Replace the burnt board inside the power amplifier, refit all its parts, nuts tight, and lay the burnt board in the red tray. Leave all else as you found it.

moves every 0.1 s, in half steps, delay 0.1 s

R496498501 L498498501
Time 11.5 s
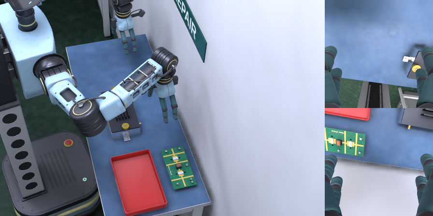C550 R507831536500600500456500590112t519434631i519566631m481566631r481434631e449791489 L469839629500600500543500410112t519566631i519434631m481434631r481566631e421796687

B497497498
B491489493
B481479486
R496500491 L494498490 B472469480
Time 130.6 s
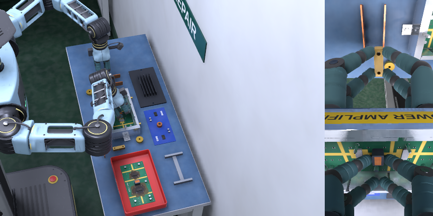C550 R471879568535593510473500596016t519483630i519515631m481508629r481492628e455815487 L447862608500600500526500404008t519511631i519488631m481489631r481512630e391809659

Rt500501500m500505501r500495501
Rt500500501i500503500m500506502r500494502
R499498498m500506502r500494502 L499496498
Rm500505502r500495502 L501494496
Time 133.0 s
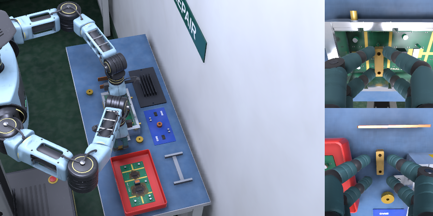C550 R468877526500600500474500597021t519481631i519519631m481519631r481482631e446814453 L464876576500600500526500404008t519512631i519488631m481489631r481512630e415815634

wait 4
R497498503 L497500503
hold
hold
R498500501
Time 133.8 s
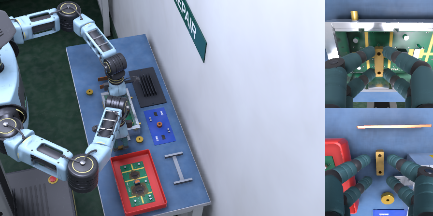C550 R468877527500600500474500597021t519481631i519519631m481519631r481482631e446814453 L464876576500600500526500404008t519512631i519488631m481489631r481512630e415815635

hold
hold
R498500501500498500500
R498502501500496500500 L498500500500498500500
R498506501 L498502500
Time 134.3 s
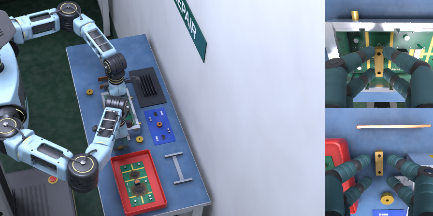C550 R468877527500600500473500596021t519481631i519519631m481519631r481482631e446814454 L464876576500600500526500404008t519512631i519488631m481489631r481512630e415815635

R498510501 L498506500
R498512501 L498508500t500488495m500518491r500482491
R498512501 L498508501
R498512500 L498508501
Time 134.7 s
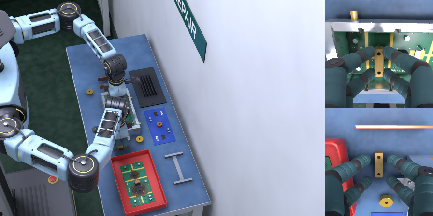C550 R468879527500600500472500596021t519481631i519519631m481519631r481482631e447815454 L464877576500600500527500404008t519512631i519488631m481489631r481512630e415816635

R498512500 L498510501
R498514500 L498510500
R498514501 L496510499
R498512501t500506500i500495500m500495500r500505500 L496510499
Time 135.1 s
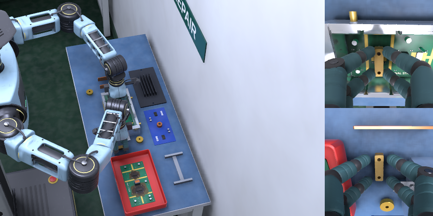C550 R468881527500600500472500596021t519481631i519519631m481519631r481482631e447816454 L464879576500600500527500404008t519511631i519488631m481489631r481512630e415816634

R498508501 L496510501
Rt500506500i500495500m500495500r500505500 L496508501
R498502500t500505500i500495500m500495500r500505500
Ri500495500m500495500r500504500
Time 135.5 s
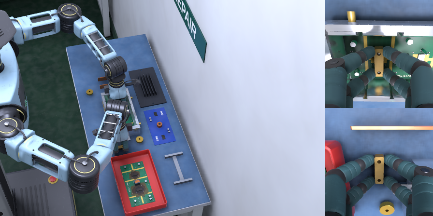C550 R468883527500600500472500596011t519487631i519514631m481514631r481486631e447816454 L464880576500600500527500404008t519511631i519488631m481489631r481512630e415817634

Rt500505498i500493497m500493497r500506497
Rt500509495i500485493m500486493r500513493
Rt500513493i500480489m500481490r500519490
R498498500t500512494i500481490m500482491r500518491 Lt500491496i500514494m500514494r500486494
R498490501i500482491m500483492r500517492 Lt500497499i500505498m500505498r500495498
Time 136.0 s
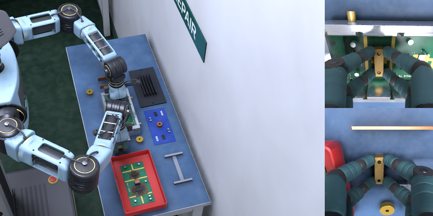C550 R468883527500600500472500596007t519489630i519512631m481512631r481488630e447816454 L464880576500600500527500404008t519511631i519488631m481489631r481512630e415817634

R498480501 L498498500t500501500i500499500m500499500r500501500
R499460506 L498496500t500503500i500497500m500497500r500503500
R497440512 L498494500t500504500i500496500m500496500r500504500
R498420526e511466521 L498484501e500500500
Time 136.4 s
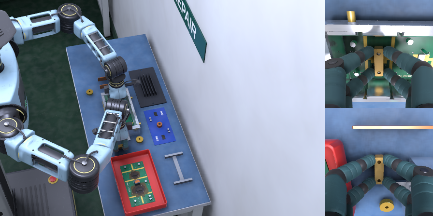C550 R468880527500600500472500596007t519489630i519512631m481512630r481488630e447816454 L464880576500600500527500404012t519513631i519486631m481487631r481514631e415817634

R500408543e518458537 L497470503t500503500r500501500e502480500
R501412566 L496450509m500498500e499470506
R501426589 L491432518t500498499i500503500m500502500r500497500e494466515
R499452607 L484434550t500495499i500505499m500505499r500496499
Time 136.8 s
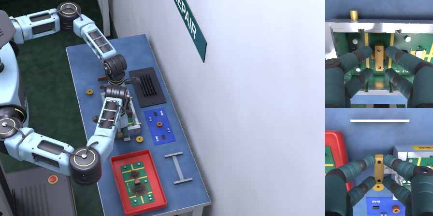C550 R468867533500600500472500596007t519489630i519512631m481512630r481488630e449810459 L464876576500600500527500404018t519517631i519483631m481484631r481517631e415815635

R499482615500502500500 L473448584t500497500i500503500m500502500r500498500
R500516611 L465478617t500496499i500506498m500506498r500494498
R499546598 L460502630t500501500i500499500m500499500r500501500
R500564570 L461522626i500499501m500499501r500501501
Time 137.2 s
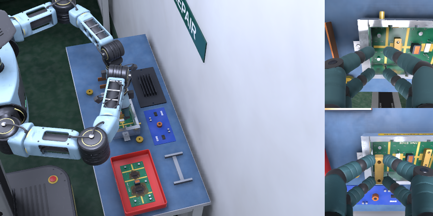C550 R469862550499600500473500596007t519489630i519512631m481512630r481488630e454807476 L461867587500600500527500404010t519513631i519487630m481487630r481513630e409811644

R498572543 L466534607
R500560518 L474538572
R499544506 L486536540
R498524500 L492524515
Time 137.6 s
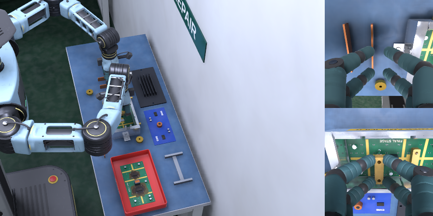C550 R469872560499600499473500596007t519489630i519512631m481512630r481488630e455812485 L456872606500600499527499404012t519514631i519486631m481486631r481514631e397813655

R499512498
hold
hold
hold
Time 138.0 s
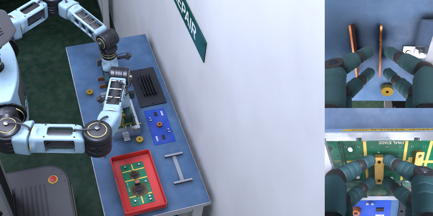C550 R469875560500600500473500596007t519489630i519512631m481512630r481488630e455814485 L455875608500600500527500404012t519514631i519486631m481486631r481514631e396814656

hold
hold
R499498498 L500498498
R499498496 L501498496
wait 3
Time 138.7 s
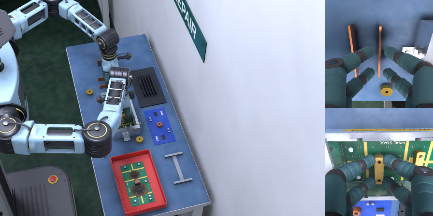C550 R469875560500600500473500596007t519489630i519512631m481512630r481488630e455814485 L455875608500600500527500404012t519514631i519486631m481486631r481514631e396814656

hold
R498500500500498500500 L499500498500502500500
R498502500500494500500 L500504498500504498500
R498504500 L500506498
R499506498 L500510498
R499508498 L499512498
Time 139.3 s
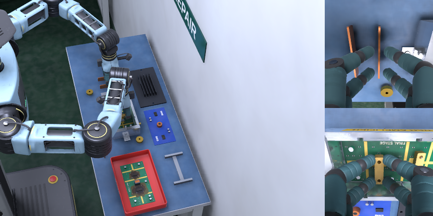C550 R469876560500600500472500596007t519489630i519512631m481512630r481488630e455814485 L456875607500600500526500403012t519514631i519486631m481486631r481514631e396815656

R499510498 L499512498
R498510500 L498512500
R498510500 L498514500
R498510500 L498514500
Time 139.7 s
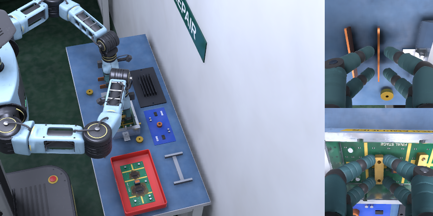C550 R469877560500600500471500596007t519489630i519512631m481512630r481488630e455815485 L456878607501600500526500403012t519514631i519486631m481486631r481514631e396815656

R499510498 L498514500
R499508498 L498512500t500496501i500506500m500506500r500495500
R499508498 L499508498
R498506500 L499504498t500495500i500506500m500506500r500495500
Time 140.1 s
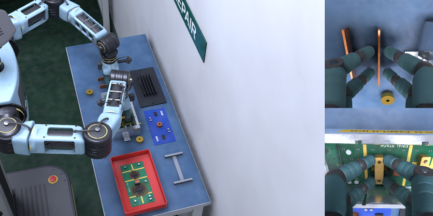C550 R469879560500600500471500596007t519489630i519512631m481512630r481488630e455816485 L456880608500600500526500403011t519514631i519487631m481487631r481513631e396816656

R498504500 Lt500494500i500506500m500506500r500495500
Lt500494500r500495500
Lt500498499i500504498m500504498r500497499
Lt500494496i500512494m500511494r500490495
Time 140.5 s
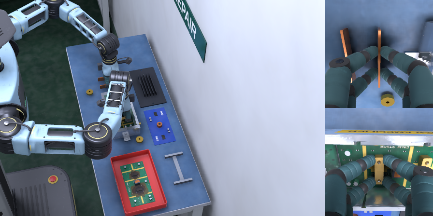C550 R469880560500600500471500596007t519489630i519512631m481512630r481488630e455816485 L456881607501600500526500403000t519508632i519492632m481492632r481509632e397817655

Lt500490494i500519490m500518490r500484491
Rt500508497i500486494m500487494r500513494 Lt500486492i500522487m500521487r500479488
Rt500503499i500495498m500495498r500505498 L498494500t500486493i500523487m500522487r500478488
R499498498t500499500i500501500m500501500r500499500 L498486500i500523486r500478487
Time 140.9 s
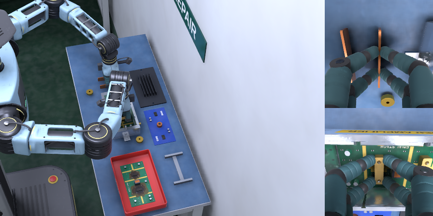C550 R469880560500600500471500596007t519489630i519512631m481512630r481488630e455816485 L456881607501600500526500403000t519507630i519494631m481494631r481507631e397817655

Rt500497500i500503500m500503500r500497500 L499474498t500486493m500522487
R499494498t500497500i500503500m500503500r500497500 L499460496
R499488498 L500444492
R497476497t500498500e500486498 L502432484
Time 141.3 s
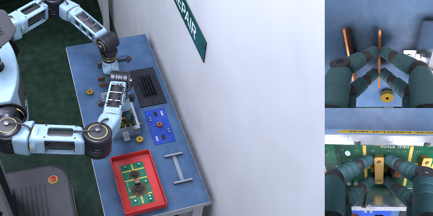C550 R469880560500600500471500596013t519486631i519515631m481515631r481485630e455816485 L456878607501600500526500403000t519507630i519494631m481494631r481507631e396815656

R495456495500506500500t500498500i500501500m500501500r500498500e501474494 L508424467
R491436486500516500500t500499500r500499500 L512424451e536462470
R483430467500544500500t500504499i500494498m500494498r500506498 L516434434e544468461
R474432446500572500500t500502500i500497500m500498500r500502500 L519448422
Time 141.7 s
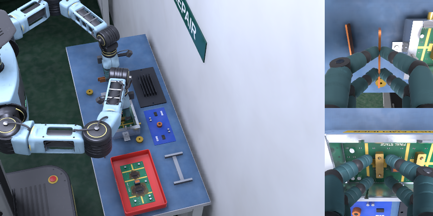C550 R468874559500600500473500596017t519484631i519517631m481516631r481484630e455813484 L457866603501600500526500403000t519507630i519494631m481494631r481507631e399811654

R464450428500600500500t500504499i500492498m500492498r500507498 L522464411
R456468417500616500500t500500501i500501501m500501501r500499501 L523480405500498500500
R454488411500626502500t500504499i500494498m500494498r500506498 L524496403
R452504408500628502500t500499501i500503502m500503502r500497502e476500412 L523508405
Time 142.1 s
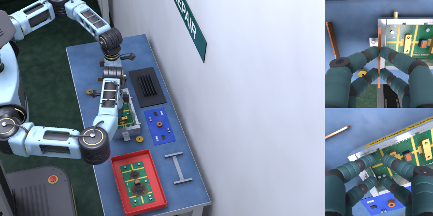C550 R463865549501600501520499598008t519487630i519511630m481511630r481488629e453809473 L461860590500600500526500403000t519507630i519494631m481494631r481507631e408807645

R452518410500628502500i500503501m500503501e472504413 L521520414
R453528413500622502500e467506416 L518530426
R458538426500606502500 L513536448
R469544443500584502500 L508538465498498500500
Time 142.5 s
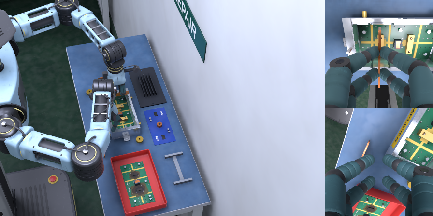C550 R456867535501600501579499561011t519487631i519513631m481513631r481486631e449809459 L464862575500600500526500404000t519507630i519494631m481494631r481507631e415808634

R479542466498552501500 L504530483
R488536483498526501500 L499524494
R493522494
hold
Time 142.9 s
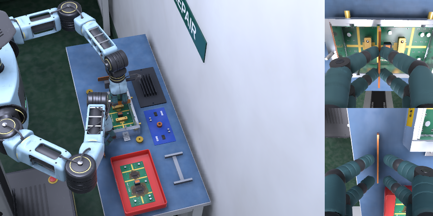C550 R452874527500600500596500528012t519486631i519514631m481514631r481486631e445812452 L466868571500600500527500404000t519507630i519494631m481494631r481507631e417811630

hold
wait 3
R500500502 L498500501
R499500504 L497500503
hold
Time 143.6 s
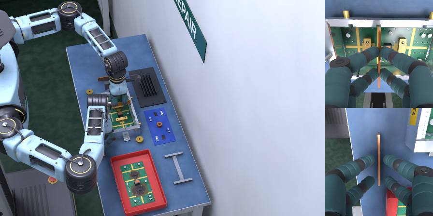C550 R452875527500600500596500527012t519486631i519514631m481514631r481486631e445812452 L466868571500600500527500404000t519507630i519494631m481494631r481507631e417811631

hold
R498498501
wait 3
R496502501 L498500501502500500500
R496504499 L500504502
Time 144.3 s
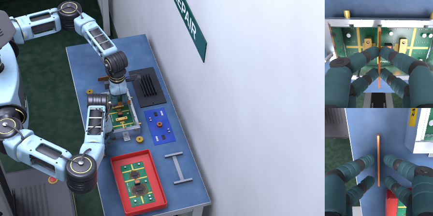C550 R452875528500600500596500527012t519486631i519514631m481514631r481486631e446812452 L466869571500600500527500404000t519507630i519494631m481494631r481507631e417811631

R496508499 L500508502
R498512500 L498510501
R498514501 L498512501
R498514501 L498512501
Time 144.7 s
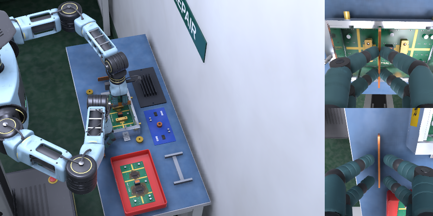C550 R452877528500600500596500527012t519486631i519514631m481514631r481486631e445813452 L466870571500600501527501404000t519507630i519494631m481494631r481507631e417812630

R498514501 L498512500
R498514500 L498512500
R498512500 L498512500
R498510500t500505500i500495500m500496500r500506500 L498512501
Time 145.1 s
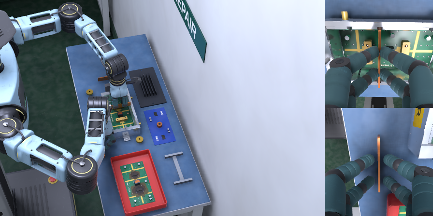C550 R452879528500600500596500527012t519486631i519514631m481514631r481486631e446814452 L466872571500600501527501404000t519507630i519494631m481494631r481507631e418813630

R498508501 L498512501
Rt500505500m500496500r500506500 L498512501
Rt500505500i500495500m500495500r500506500 L498512500
Rt500505500i500495500r500505500 L498512500
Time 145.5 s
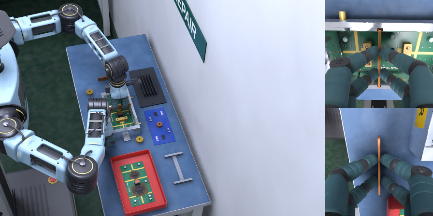C550 R452880528500600500596500527003t519491631i519510631m481511631r481491631e446815452 L466874571500600501527501404000t519507630i519494631m481494631r481507631e418814630

Rt500501500i500501500m500498500r500501500 L498514501
R498500500t500506497i500491496m500492496r500510495 L498514501
Rt500511494i500482491m500483491r500518490 L498514501
Rt500515491i500476486m500477486r500524485 L498512500
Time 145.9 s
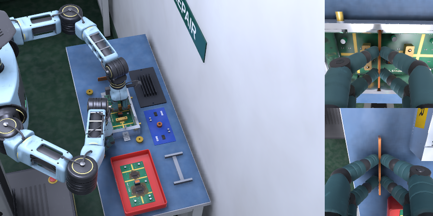C550 R452881528500600500596500527000t519494631i519509631m481509631r481494631e446815452 L466877571500600501527501404000t519507630i519494631m481494631r481507631e418815630

Rr500523486 L498512500
L498510500
Rt500514493m500478488
hold
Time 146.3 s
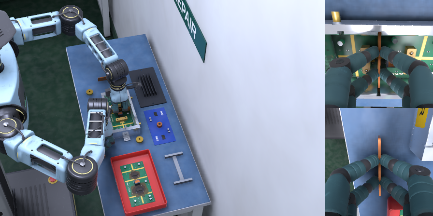C550 R452881527500600500596500527000t519494630i519508630m481508630r481494631e446815452 L466879571500600501527501404000t519507630i519494631m481494631r481507631e418816630

hold
R498492501 L498498501t500490495i500518490m500517491r500483491
R498486501 Lt500497498i500506497m500506497r500494497
R499472504500496498500 L498496501t500501500i500499500m500499500r500501500
R504458509500488498500 L498494501t500502500i500497500m500497500r500502500
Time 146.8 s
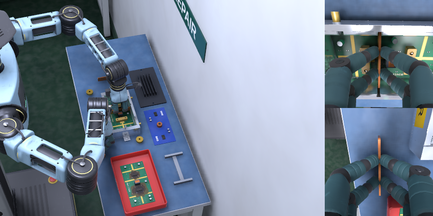C550 R452880528500600500596500527000t519494630i519508630m481508630r481494631e446815452 L466879571500600501527501404000t519508630i519494631m481494631r481508631e418816630

R510444517500474500500 L498486501
R516436527500458500500e512470526 L497476503
R522436538500440500500e517468533 L496456507
R528440546500426500500 L491440518t500503500i500495500m500495500r500503500
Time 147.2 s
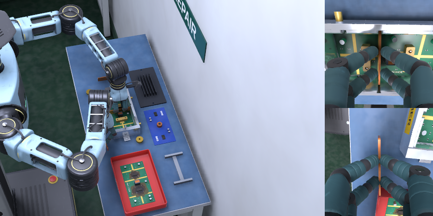C550 R454871530500600500591500542000t519494630i519508630m481508630r481494631e446812454 L466877571500600501527501404003t519510630i519491631m481491631r481510631e418815630

R532448553500414500500 L483436543r500504500
R536458556500408500500 L476440572t500503500
R537466560500404500500 L468458599
R537474560500400500500 L463476619i500499500
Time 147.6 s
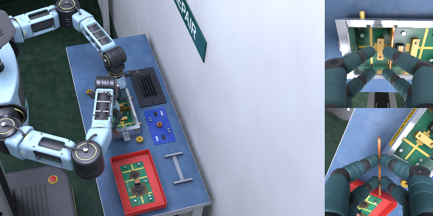C550 R460863539500600500562500579000t519494630i519508630m481508630r481494631e450808462 L464867579500600500527500404010t519513630i519487631m481487631r481513631e415811636

R539484561500398498500e517496566 L461496626
R539494561500400498500e515496567 L461510628
R536508556500406498500e512500562 L461522626
R531520549500418498500 L462530623t500500501
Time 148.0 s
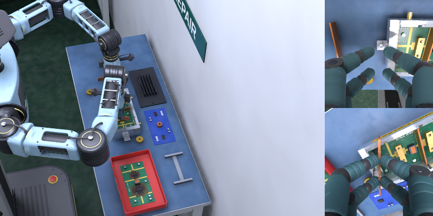C550 R466860549499600500510500600000t519494630i519508630m481508630r481494631e453807472 L458866599500600500527500404011t519514630i519486631m481486631r481514631e403810650

R523532534500438498500 L465534609500500500500
R513538522502460499500 L471536588
R506536510502478499500 L480534557
R501528502 L489530528
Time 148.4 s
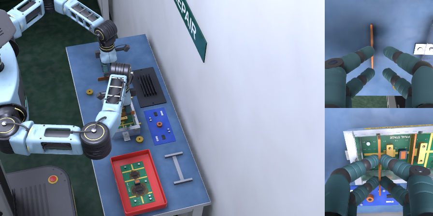C550 R470865554500600500478500597000t519494630i519508630m481508630r481494631e454809479 L453871615500600499527499404011t519514631i519486631m481486631r481514631e391812659

L496520509
R499506498500500500500
hold
hold
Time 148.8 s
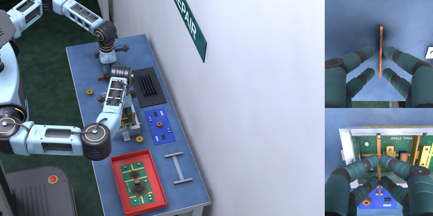C550 R471868555500600500473500596000t519494630i519508630m481508630r481494631e454811480 L452875619500600500527500404011t519514631i519486631m481486631r481514631e388814661

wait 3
R499500496 L499498496
hold
L499498496
hold
hold
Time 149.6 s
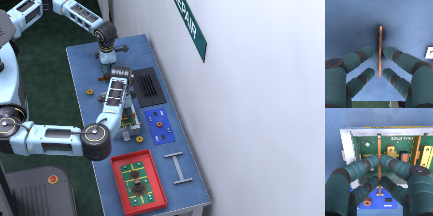C550 R471869554500600500474500596000t519494630i519508630m481508630r481494631e454811479 L452875619500600500527500404011t519514631i519486631m481486631r481514631e388814661

hold
L499500498500502500500
R496500499 L501502496
R496504499 L501506496
R496508499 L501510496
R499510498 L499512498
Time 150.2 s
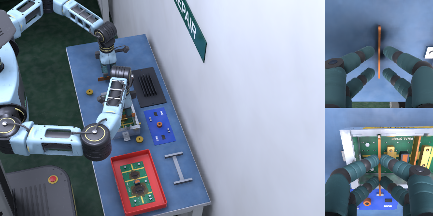C550 R470869555500600500474500596000t519494630i519508630m481508630r481494631e454811480 L453876618500600500526500404011t519514631i519486631m481486631r481514631e389814661

R499512498 L499512498
R499512498 L499512498
R498512500 L499512498
R498512500 L498514500
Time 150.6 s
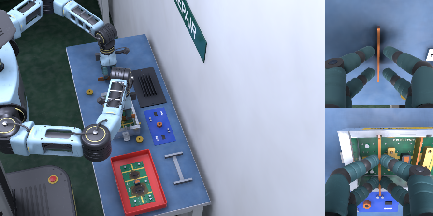C550 R470871554500600500474500596000t519494630i519508630m481508630r481494631e454812479 L453878618500600500526500404011t519514631i519486631m481486631r481514631e389815660

R498512500 L498514500
R499512498 L498512500t500494500i500505500m500504500r500496500
R499512498 L498508500
R499512498 Lt500494499i500505500m500504500r500496500
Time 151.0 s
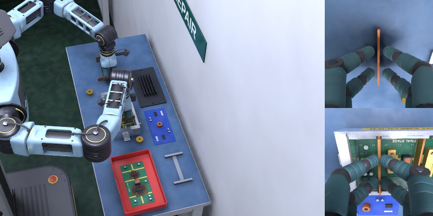C550 R470873555500600500474500596000t519494630i519508630m481508630r481494631e454813480 L453880618500600500526500404009t519512631i519487631m481487631r481513631e389816660

R499514498t500513494m500478487 Lt500495499i500505500m500505500r500496500
R498514500 L499500498t500499500i500503500r500496500
R498514500 Li500500499m500500501r500496500
R498512500 Lt500498499i500503499m500502499r500499500
